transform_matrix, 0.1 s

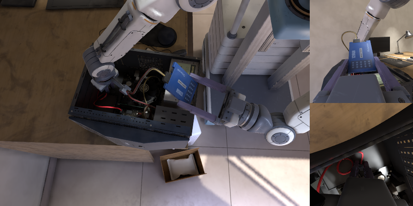R 417 -757 27, -12 -15 -98, -79 62 0, 13. L 507 -492 234, -34 -93 16, -94 35 2, 69. Camera 721 -540 728, -34 -6 -94, -5 100 -5
right matrix: -0.608 -0.786 -0.115 0.417 -0.771 0.619 -0.152 -0.757 0.191 -0.004 -0.982 0.027; gripper: 0.013
left matrix: 0.074 -0.938 -0.339 0.507 0.140 0.347 -0.927 -0.492 0.987 0.021 0.157 0.234; gripper: 0.069

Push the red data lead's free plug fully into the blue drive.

right matrix: -0.607 -0.785 -0.118 0.417 -0.771 0.619 -0.150 -0.756 0.191 0.000 -0.982 0.023; gripper: 0.000
left matrix: 0.073 -0.938 -0.340 0.507 0.142 0.347 -0.927 -0.492 0.987 0.020 0.159 0.234; gripper: 0.059
